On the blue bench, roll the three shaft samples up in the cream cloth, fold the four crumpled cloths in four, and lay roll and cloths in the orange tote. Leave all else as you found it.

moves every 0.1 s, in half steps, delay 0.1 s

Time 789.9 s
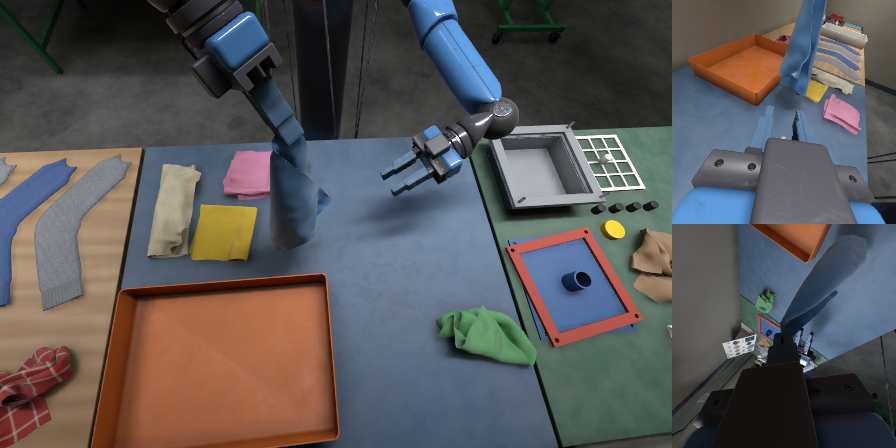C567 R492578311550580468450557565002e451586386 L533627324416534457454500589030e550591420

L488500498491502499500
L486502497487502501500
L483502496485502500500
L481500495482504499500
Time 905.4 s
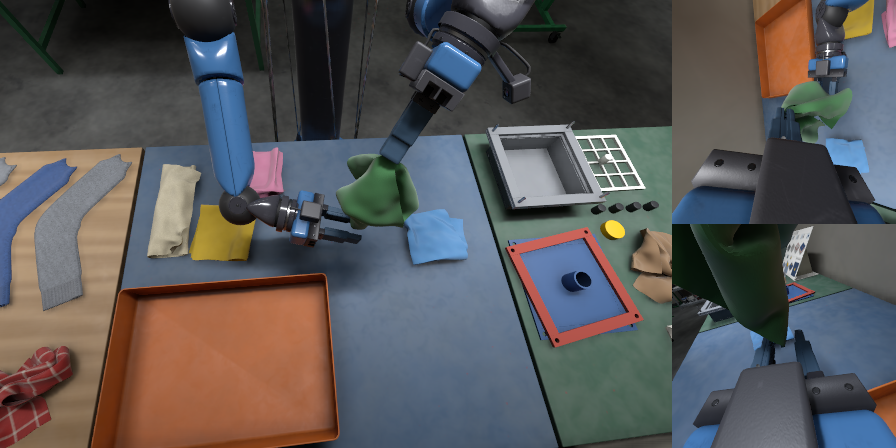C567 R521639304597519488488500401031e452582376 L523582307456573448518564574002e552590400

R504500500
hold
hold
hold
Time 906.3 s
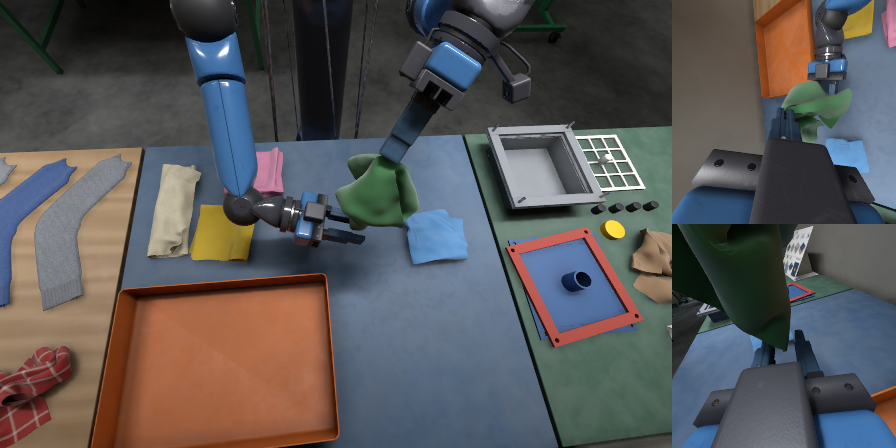C567 R523639304597519488488500401031e453582375 L523582307456573448518565574002e552590400

hold
hold
R500498500500500500488
hold
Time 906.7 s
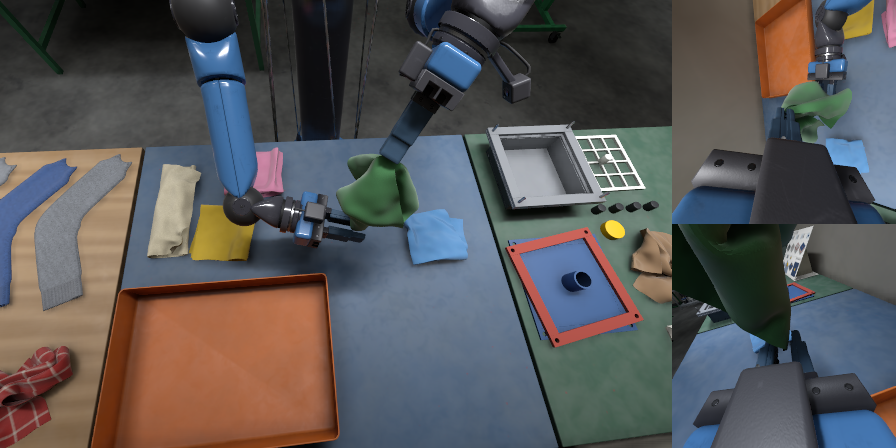C567 R523639304597519488488500401010e453582375 L523582307456573448518565574002e552590400

hold
hold
R500500500500500500495
R500500500500500500495
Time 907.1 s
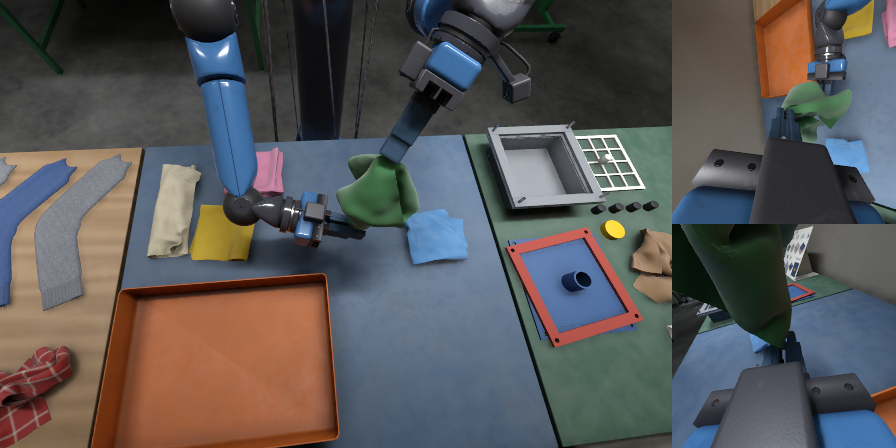C567 R523639304597519488488500401006e453582375 L523582307456573448518565574002e552590400

hold
hold
hold
hold
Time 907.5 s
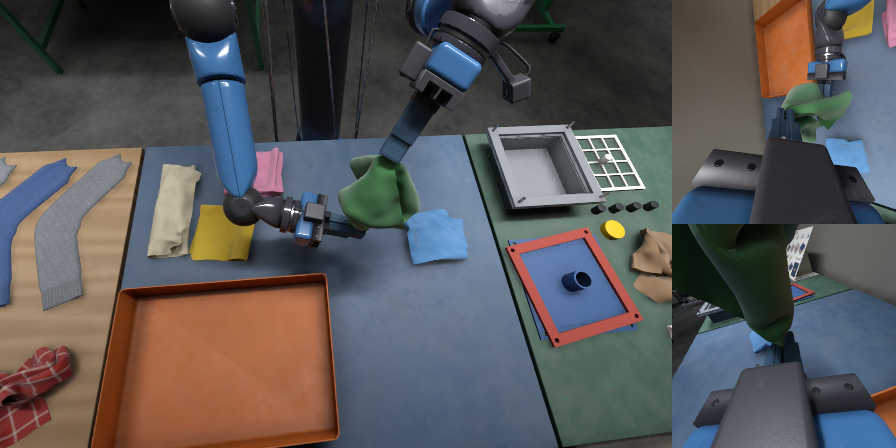C567 R523639304597519488488500401006e453582375 L523582307456573448518565574002e552590400

hold
hold
hold
hold
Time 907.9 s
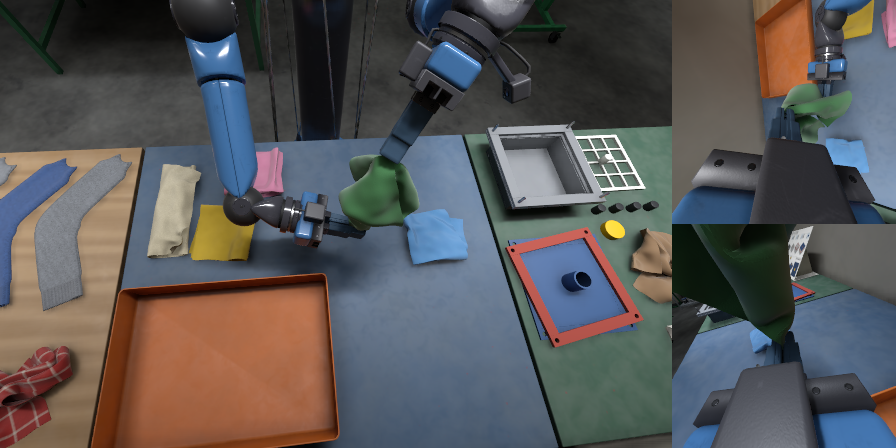C567 R523639304597519488488500401006e453582375 L523582307456573448518565574002e552590400

R501500502500500500490
hold
hold
hold
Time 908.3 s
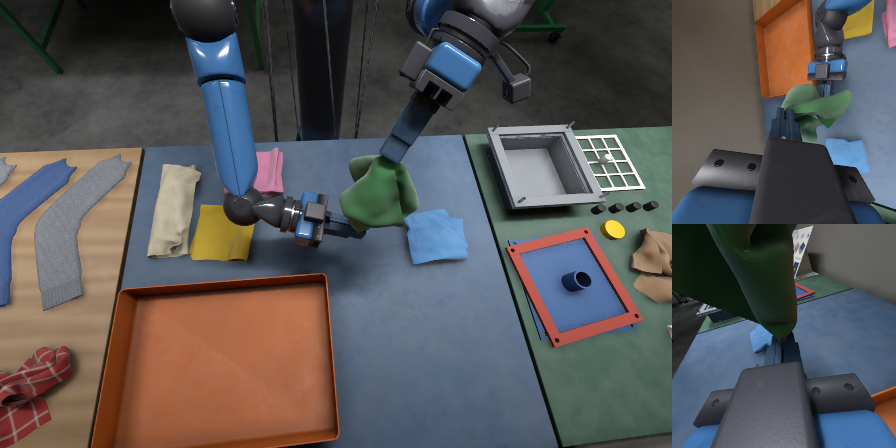C567 R523639304597519488488500401006e453582375 L523582307456573448518565574002e552590400

hold
hold
hold
hold
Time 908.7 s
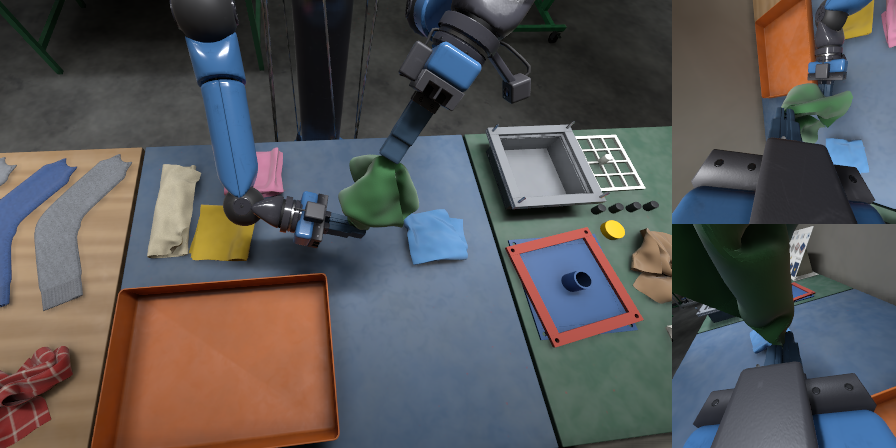C567 R523639304597519488488500401005e453582375 L523582307456573448518565574002e552590400

hold
hold
hold
hold
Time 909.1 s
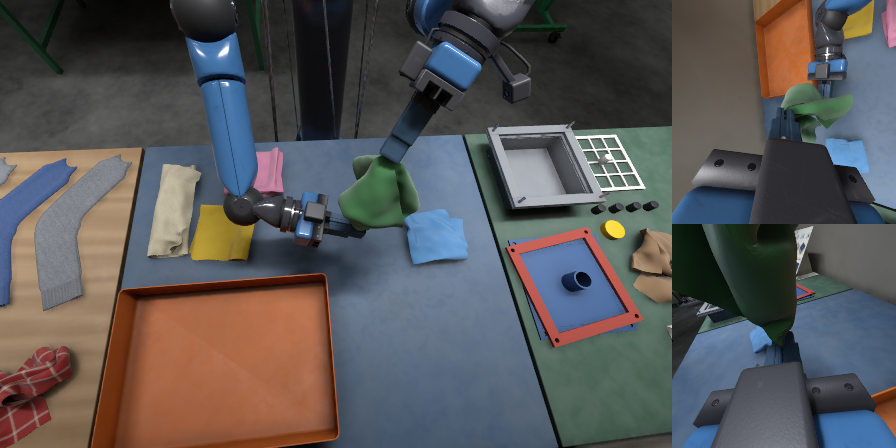C567 R523639304597519488488500401005e453582375 L523582307456573448518565574002e552590400

hold
hold
hold
hold
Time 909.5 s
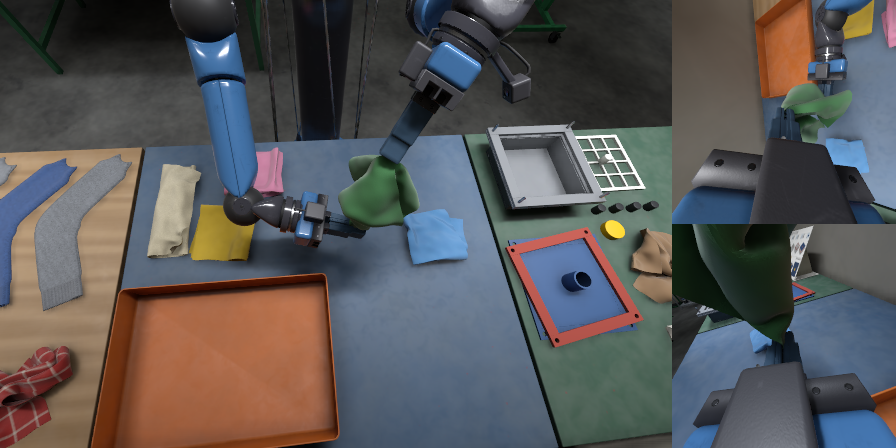C567 R523639304597519488488500401005e453582375 L523582307456573448518565574002e552590400

hold
hold
hold
hold
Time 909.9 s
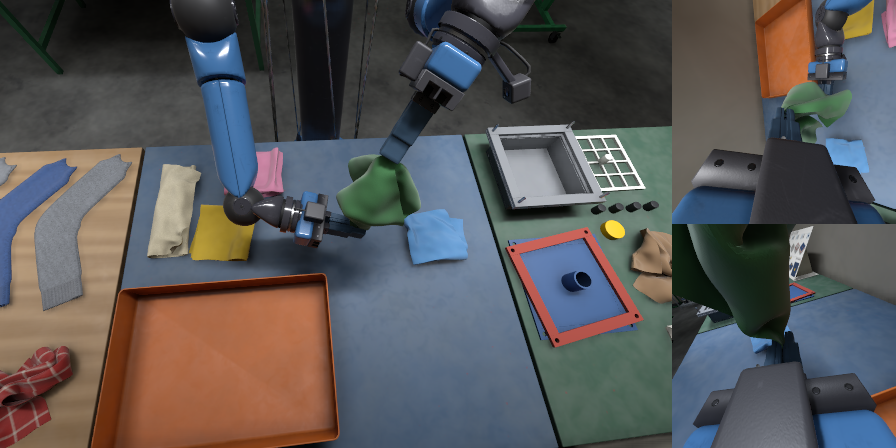C567 R523639304597519488488500401005e453582375 L523582307456573448518565574002e552590400

hold
hold
hold
hold
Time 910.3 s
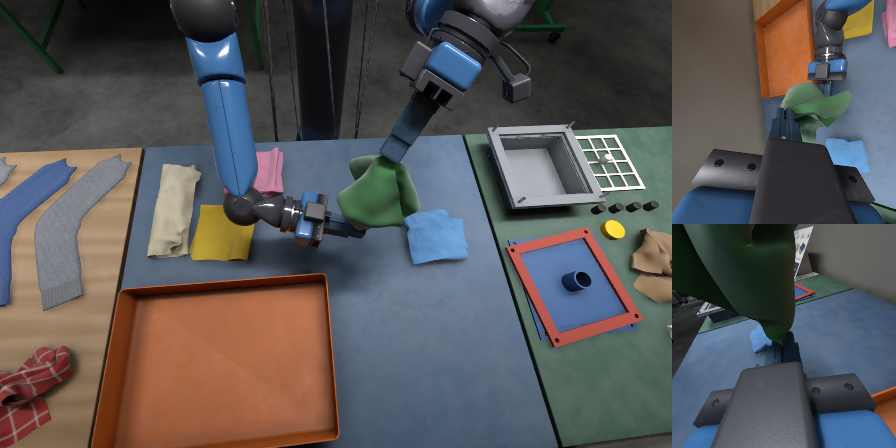C567 R523639304597519488488500401005e453582375 L523582307456573448518565574002e552590400

hold
hold
hold
hold
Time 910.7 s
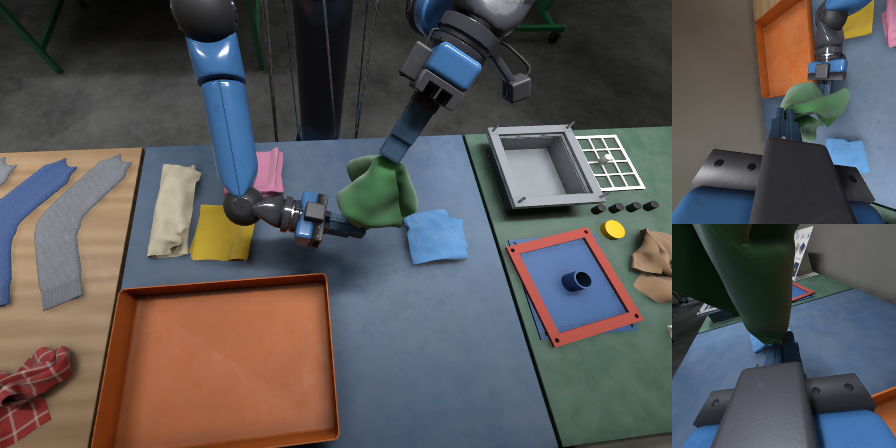C567 R523639304597519488488500401005e453582375 L523582307456573448518565574002e552590400

hold
hold
hold
hold
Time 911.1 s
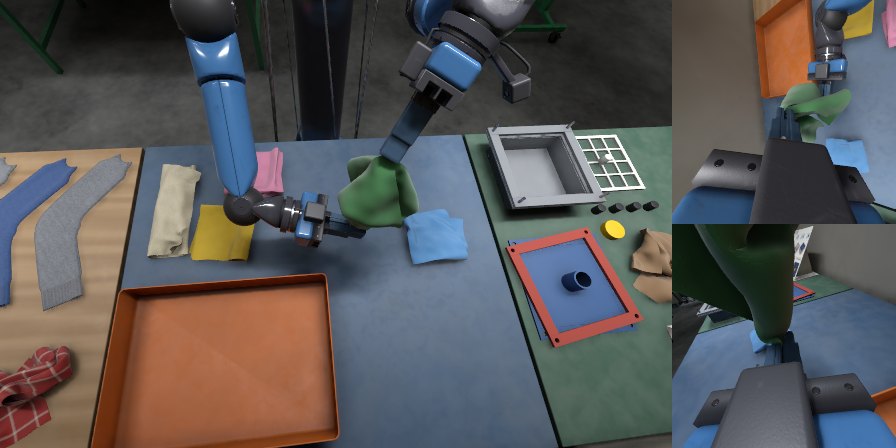C567 R523639304597519488488500401005e453582375 L523582307456573448518565574002e552590400

hold
R499498498500500500500
hold
hold
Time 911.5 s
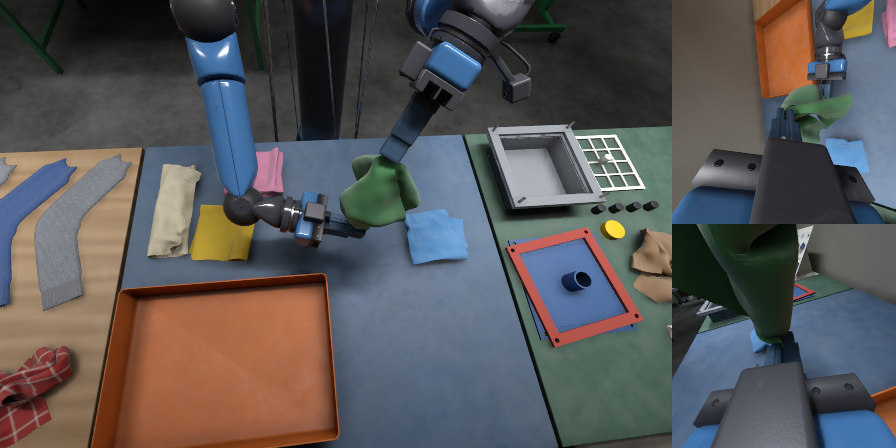C567 R523639304597519488488500401005e453582375 L523582308456573448518565574002e552590400

hold
hold
hold
R498494501501504502500 L501500502
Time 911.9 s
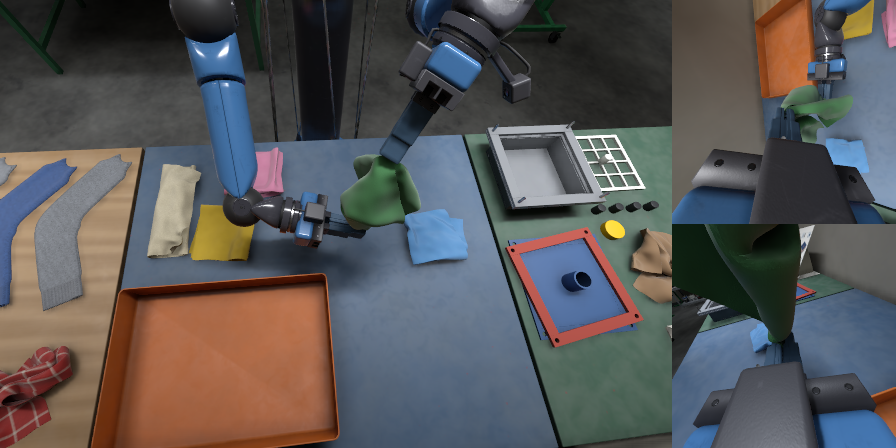C567 R523639304597519488488500401005e453582375 L523582307456573448518565574002e552590400

R494490502502508506500 L503502501
R491486504503512507500 L504502500
R487480505504514509500 L506502500
R484474504505518513500 L507502501
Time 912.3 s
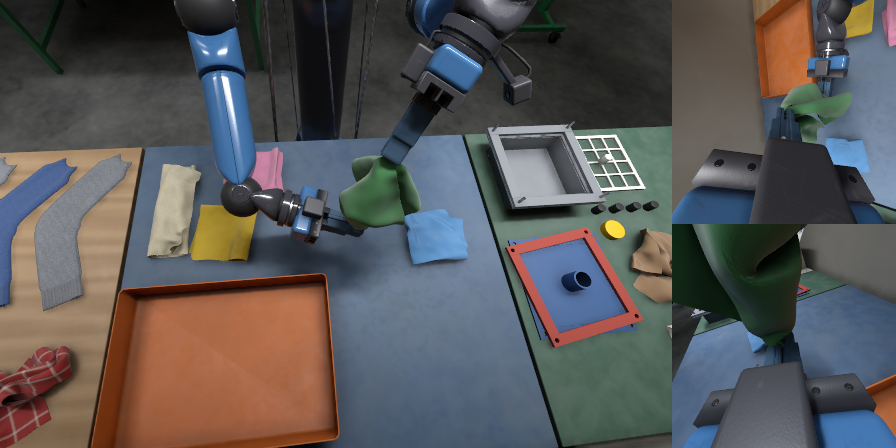C567 R521637304595524483482501402005e452585382 L523583307456573448519565574002e553590400

R482470503507522517500 L509502501
R480468504507522517500 L511504500
R478466504507522517500 L511506500501500502500
R478464504508522514500 L508508499501500504500
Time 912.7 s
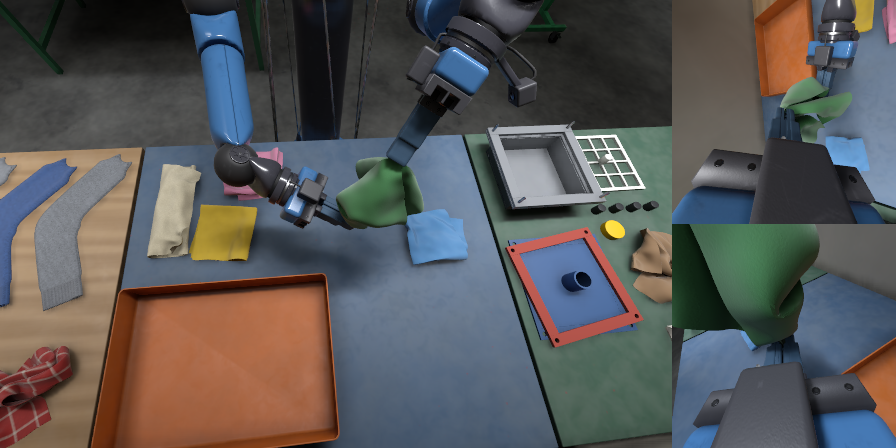C567 R517630305588537470466502406005e449589397 L525583307456573448518565574002e553590401

R476462505509522512500 L508510499501498504500
R473462502512524513500 L509510501501498504500
R474462504512522513500 L511510500504498505500
R474462504512522513500 L511510500504498505500
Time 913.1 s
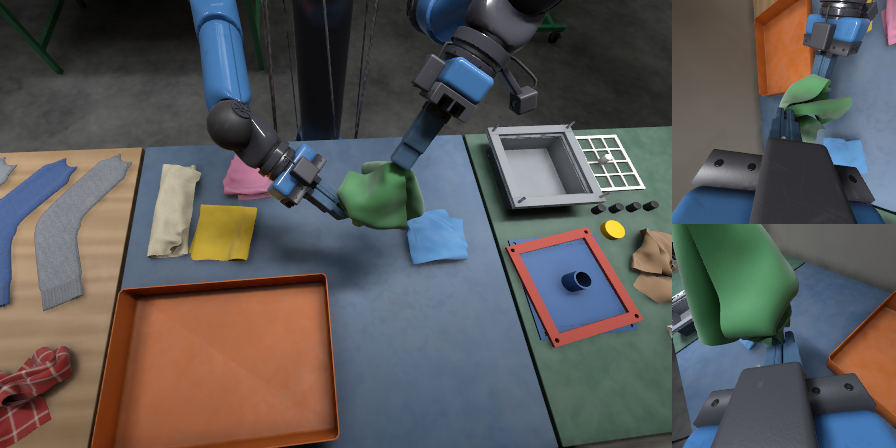C567 R511622306577548458450505414005e447591407 L527586307454572448516564575002e553590402

R474464506514522514500 L511510500501498504500
R475462503513524512500 L509510501501498504500
R475464503513524512500 L509510501504498505500
R480468504514522507500 L507512501504498505500
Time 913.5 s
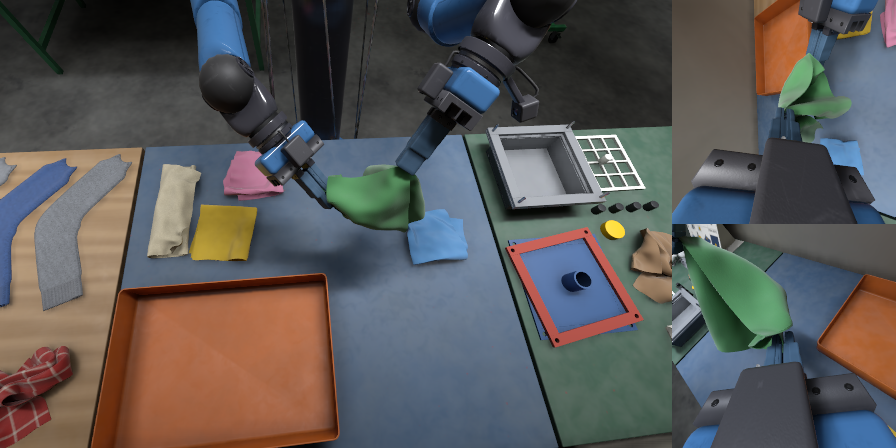C567 R505613307562560450433507426006e446591412 L530588307452572449512562577002e554590403

R484472502519522503500 L505512502502498506500
R487476501520522501500 L504514500502498506500
R489476500518524501500 L504514500504498505500
R490476502517522500500 L503514501504498505500
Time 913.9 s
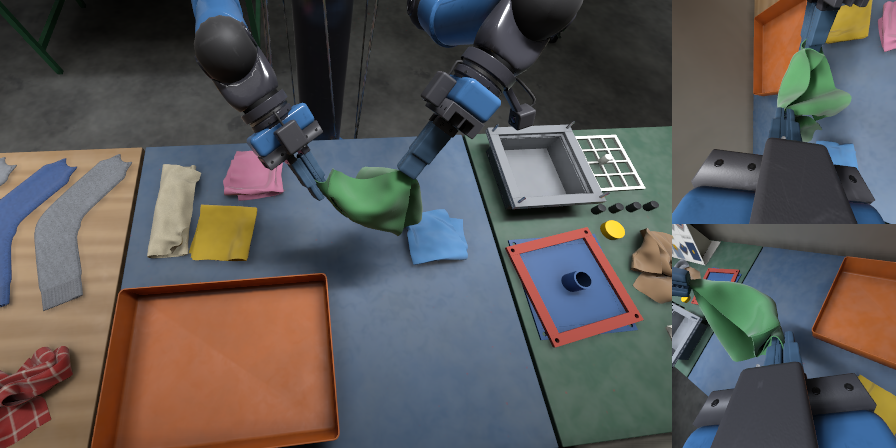C567 R501607307553567449422514439005e447591410 L531591307450571450508561579002e554590405

R487474501517522500500 L503514501502498506500
R488474503520522501500 L504514500502498506500
R488474503519522499500 L504514500502498506500
R488476503519522499500 L505514502504498505500
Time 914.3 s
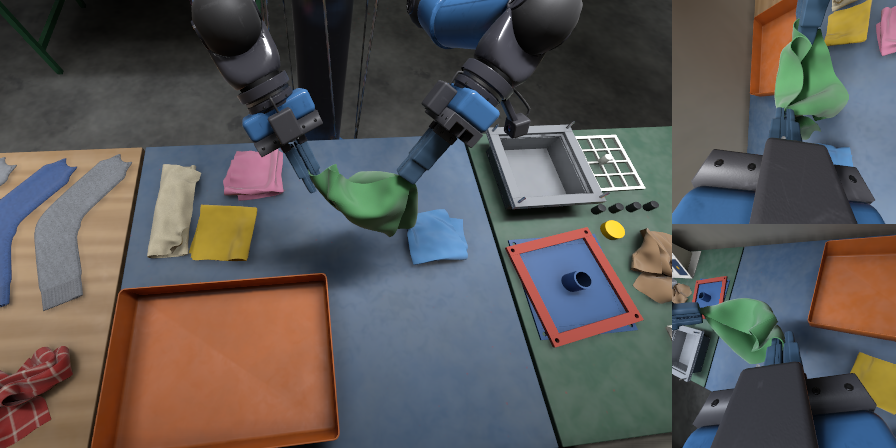C567 R499602307544574449413521456006e448591407 L532594307448570451505560580002e554591406

R490474502520522501500 L503514503504498505500
R491474504518522501500 L503512501502498506500
R489476504517522500500 L504512500503498507510
R491476504517520495500 L503516501506498509506
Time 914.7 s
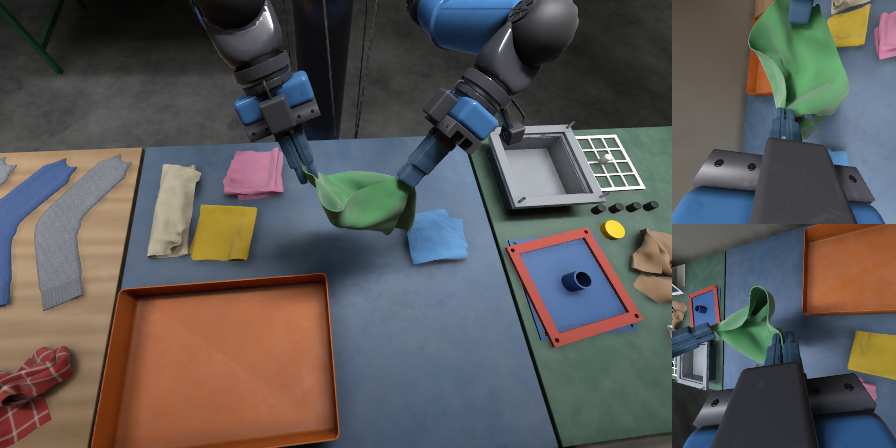C567 R496596308535581454406527477005e451589399 L532598308445568452500558582002e554591408

R490474502517522493500 L501518502506498510512
R492474501516522491500 L501518502506496510500
R494474502517522489500 L500520504507496512509
R495476504517522489500 L500520504507496512500
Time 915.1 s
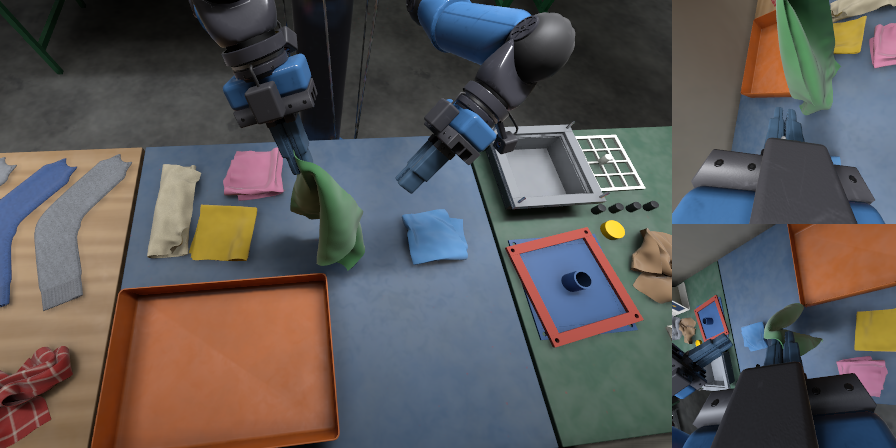C567 R494591309533585458406534495006e453589395 L533601308441566454495554584007e554591408

R495474504515522490500 L501520504507494512515
R495474504515522490500 L501520504507494512500
R493476505518522491500 L500520506508496514500
R494478502515520490500 L505522513509494518500
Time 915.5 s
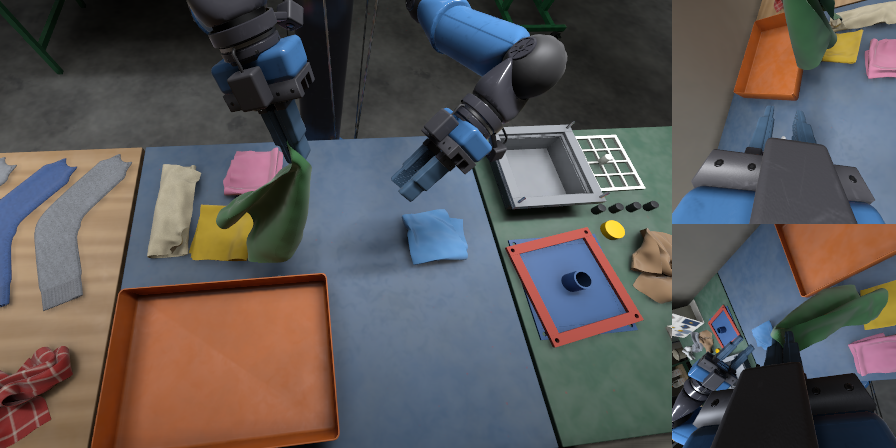C567 R493585310533586462410541515005e454587390 L533606309437563455487548587029e554591410

R496484501512520487500 L513528521513492521500
R497486503513520484500 L519530525513492523500
R497486503513520484500 L518528529513492523500
R497488503512520487500 L518528529514492525500
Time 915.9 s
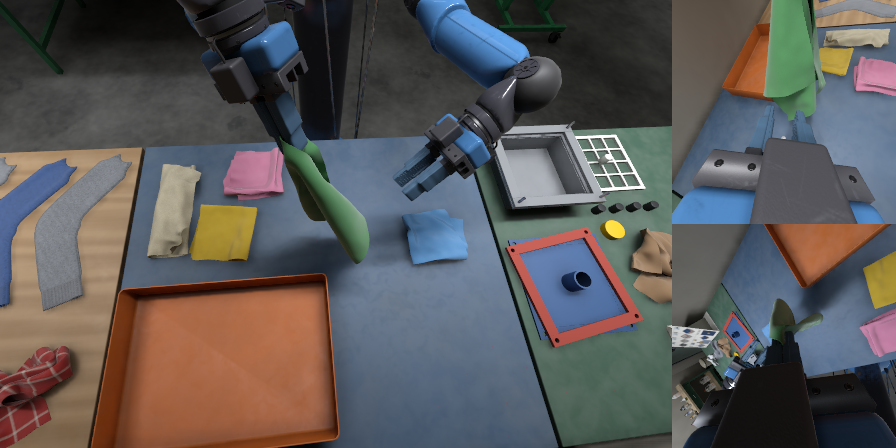C567 R492582310537587466419548533005e454586386 L536612313429556457475537590029e553591413

R497488503511520485500 L517530527514492525500
R498490501512520482500 L506532526514492525500
R498494501512520482500 L491532521513492523500
R498494501510520483500 L483530517513492523500
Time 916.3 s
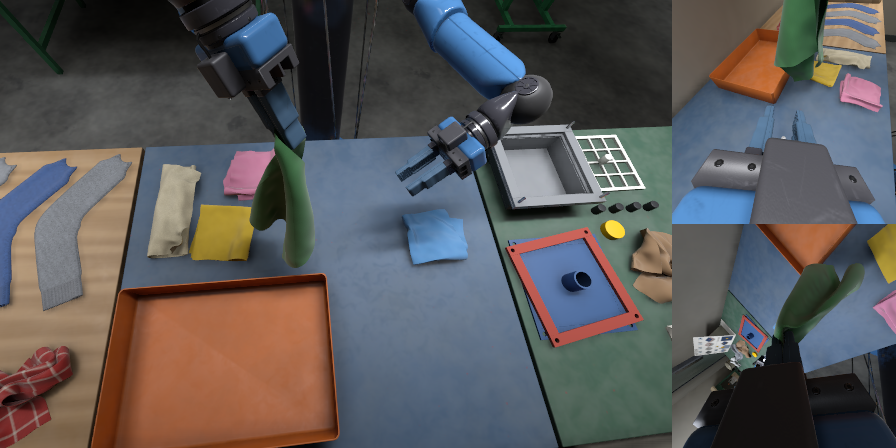C567 R492580310542585468431553549006e453586385 L538619319422547458464521591029e552591417

R499494503510518483500 L481530518513492523500
R499496503509516484500 L483526517513492521500
R501498502506514487500 L488522513509494518500
R503498501505510491500 L491516510507496512500
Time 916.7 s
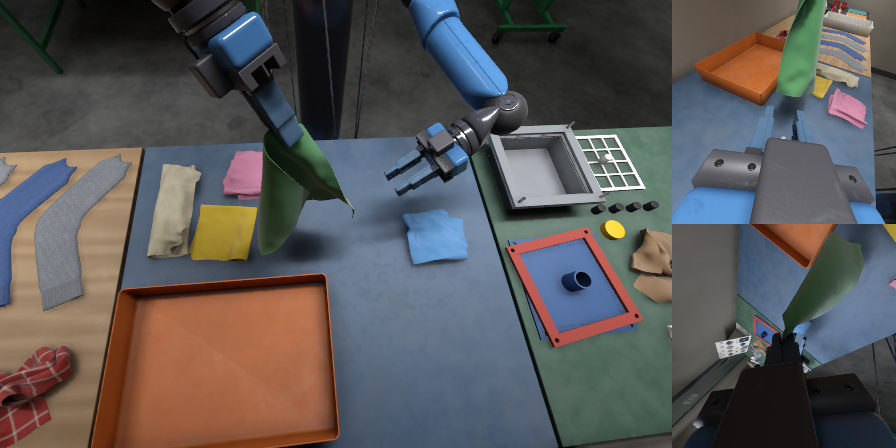C567 R491579311548581468445557562005e451586386 L534625323418537457456506590029e550591420

R500498500503506492500 L494512507506498509500
hold
L498500501
hold
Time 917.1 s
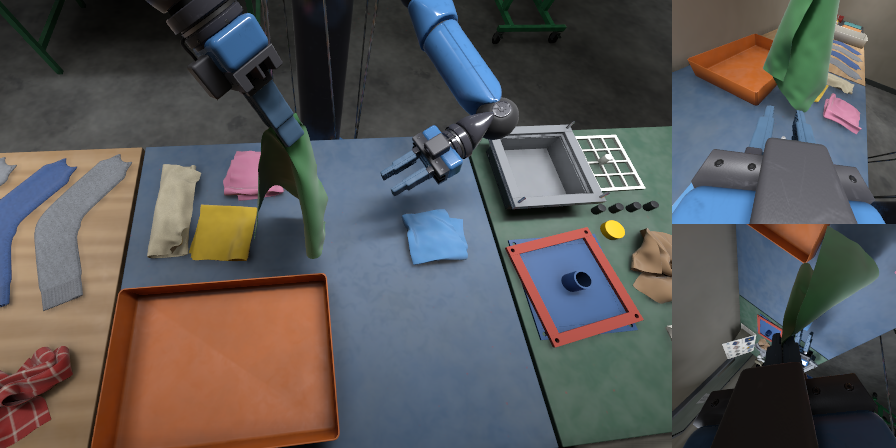C567 R492578311550580468450557565005e451586386 L533627324416534457455501589029e550591420

hold
L500500500
hold
hold
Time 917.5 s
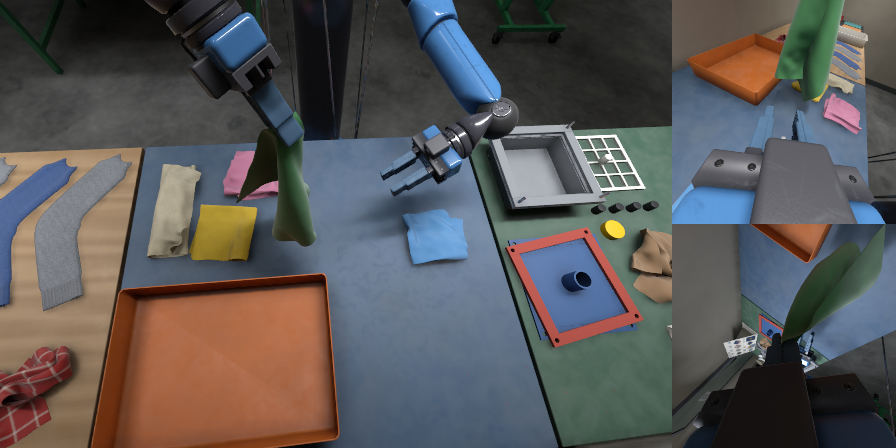C567 R491578311551580467451558565005e451587387 L533627324416534457455501589029e550591420

hold
R502498499
hold
hold
